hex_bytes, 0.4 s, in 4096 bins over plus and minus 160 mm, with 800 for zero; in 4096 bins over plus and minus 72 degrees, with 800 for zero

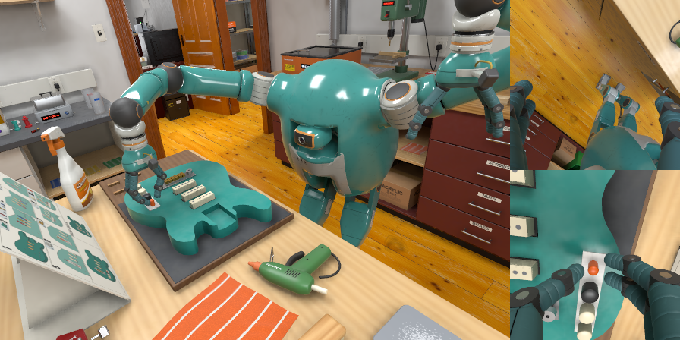R -333 438 711, -1 100 -4, -65 -3 -76, 21, tips 0 -20 146, 12 18 147, -12 18 147. L 361 263 571, 0 100 0, -99 0 13, 126, tips 0 75 145, 12 -74 147, -12 -74 147. Base. Camera 1397, -5 48 88, 99 11 0

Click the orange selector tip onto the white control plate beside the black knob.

7FD7F58967DB81280AD63800800800800800800800800800800800800800800800000800800800800800800800800800800800800
